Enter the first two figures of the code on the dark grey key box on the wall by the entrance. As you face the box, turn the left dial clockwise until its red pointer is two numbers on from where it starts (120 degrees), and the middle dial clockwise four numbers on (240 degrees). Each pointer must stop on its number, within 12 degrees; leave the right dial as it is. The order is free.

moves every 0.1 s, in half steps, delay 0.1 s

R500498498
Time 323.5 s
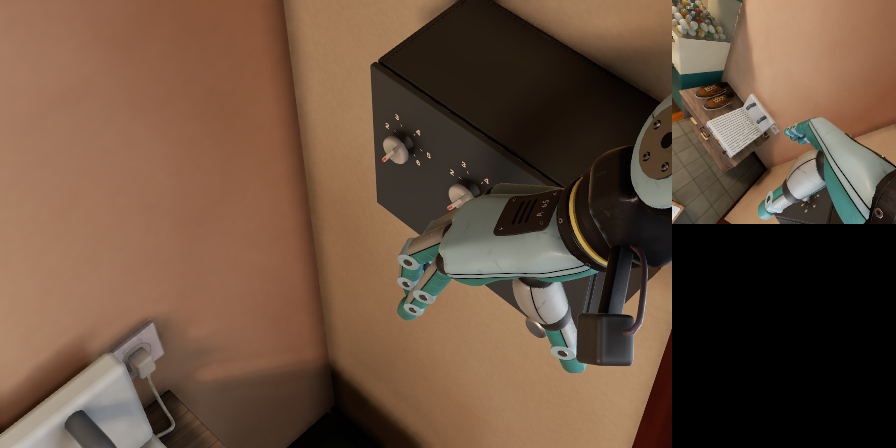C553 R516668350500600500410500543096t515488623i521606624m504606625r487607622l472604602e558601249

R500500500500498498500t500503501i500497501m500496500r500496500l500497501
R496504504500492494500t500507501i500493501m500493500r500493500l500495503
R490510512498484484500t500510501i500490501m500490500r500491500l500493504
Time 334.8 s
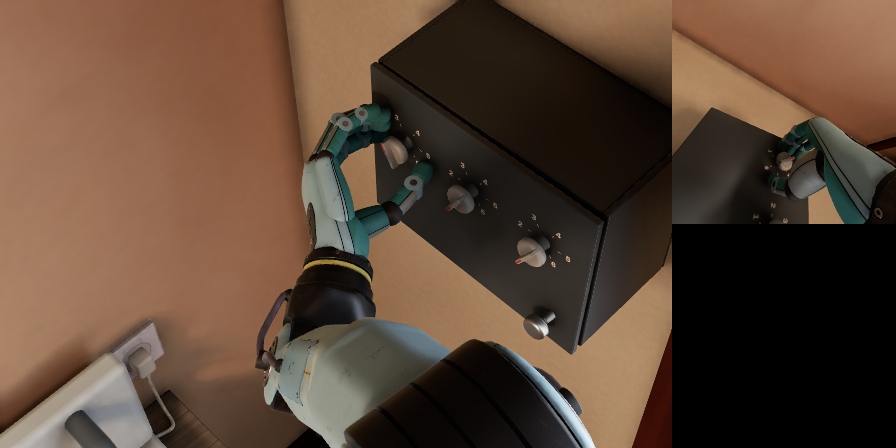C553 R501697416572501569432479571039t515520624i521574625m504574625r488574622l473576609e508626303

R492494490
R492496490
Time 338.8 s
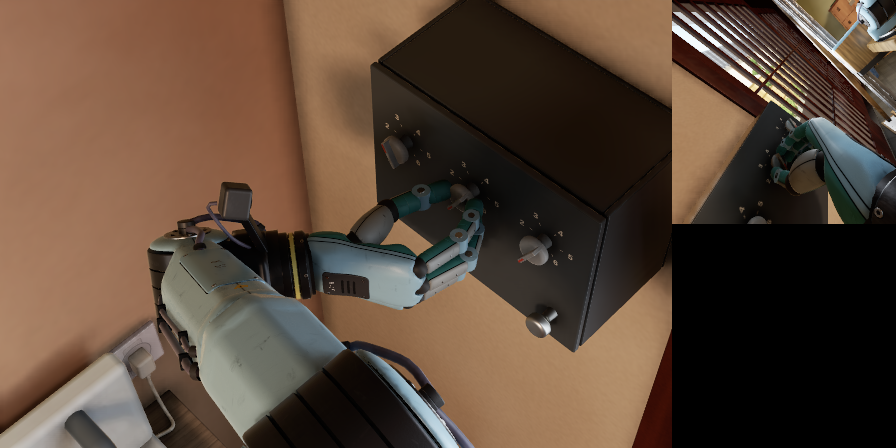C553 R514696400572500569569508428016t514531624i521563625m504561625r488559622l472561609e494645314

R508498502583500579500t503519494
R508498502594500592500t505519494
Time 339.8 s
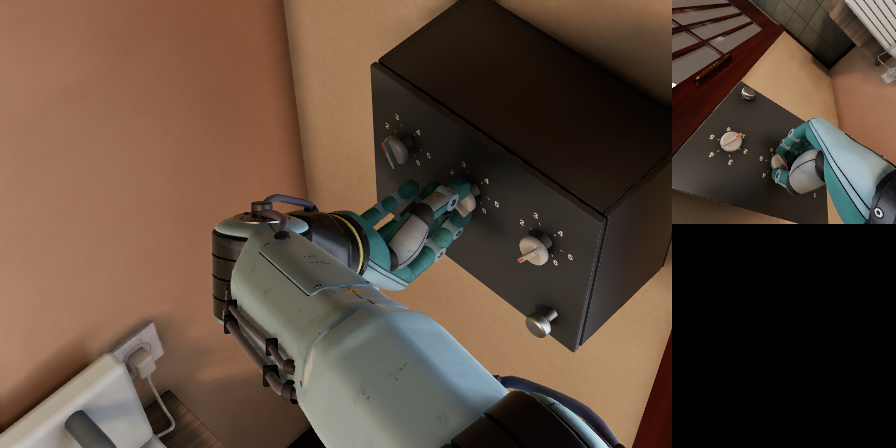C553 R514696400573498569481596522016t514531624i521563625m504560625r488558622l472559609e512616287

R508498502557498559500e463498437
R508498502551498551500e463506453
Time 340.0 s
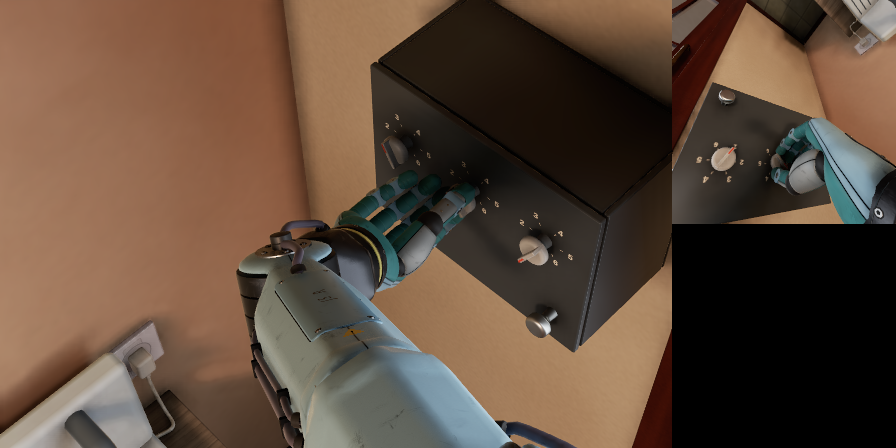C553 R514696400573499569468588536016t515531624i521563625m504560625r488558622l472559609e510616284

R510500502549500547500e471508469
R510500502549500549500
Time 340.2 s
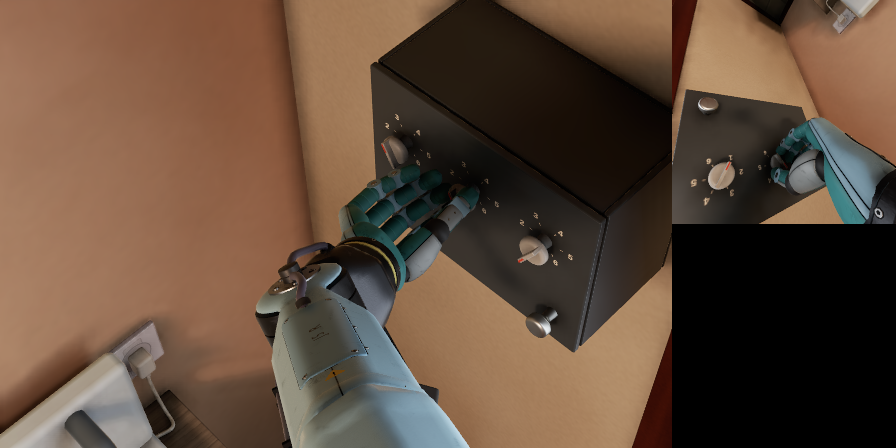C553 R514696400572499569455575548016t515531624i521563625m504560625r488558622l472559609e507616279

R510500502553500553500
R510498502559500557500
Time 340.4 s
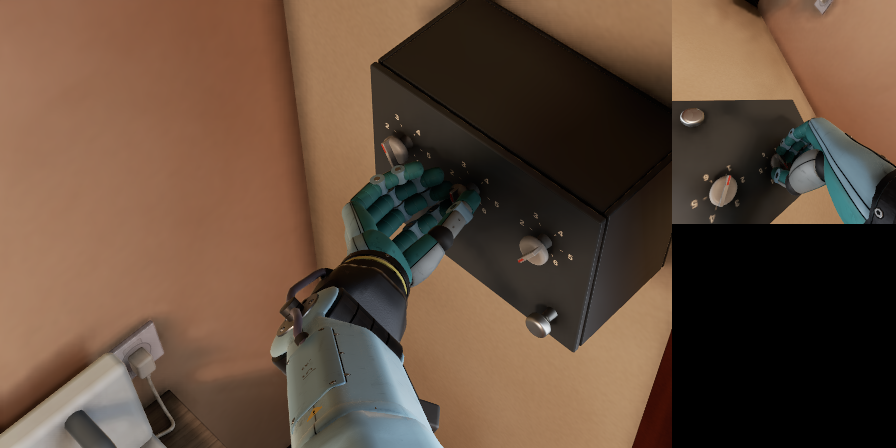C553 R514696400573499569444558560015t514531624i521563625m504561625r488558622l472559609e506617277

R508498502563500561500
R508498504575498571500
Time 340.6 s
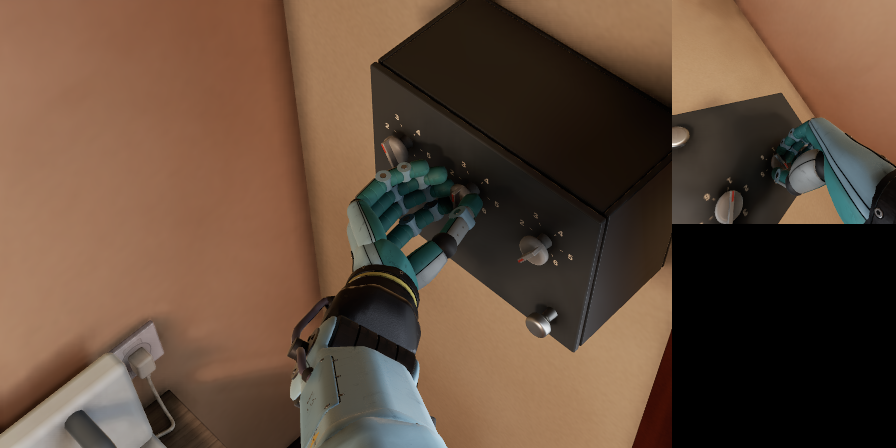C553 R514696400573500568437537568015t514532624i521564625m504561625r488558622l472559609e506617280

R508498504585498582500
R508500504596498592500e429570569
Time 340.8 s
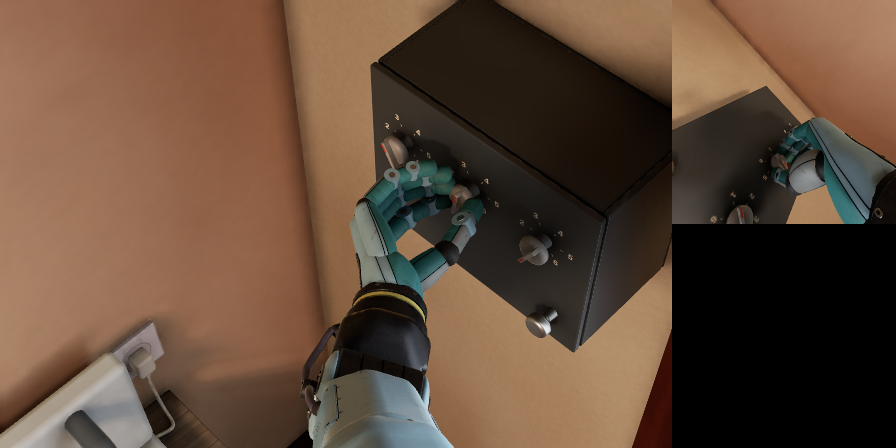C553 R514696399573500568433517572015t515532624i521564625m504561625r488558622l472559609e506618281

R508500504600500596500
R506498504600500596500
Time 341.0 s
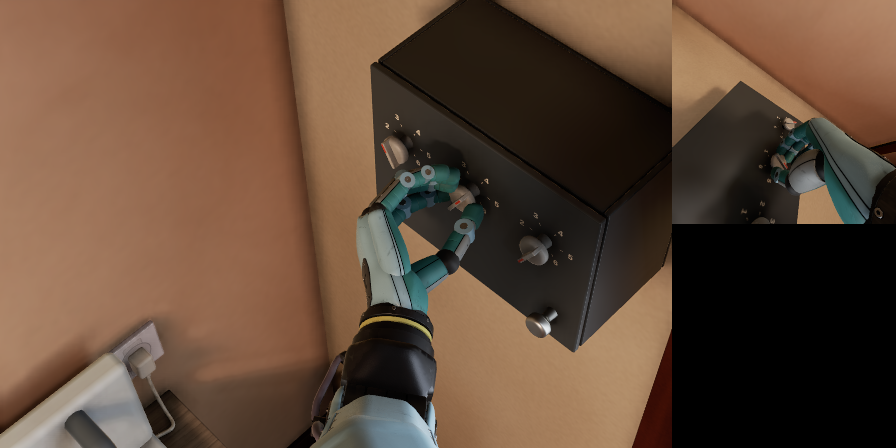C553 R514696400573500569433481571015t515531624i521564625m504560625r488558622l472559609e501622286

R506498502596500592500
R508498502581500573500
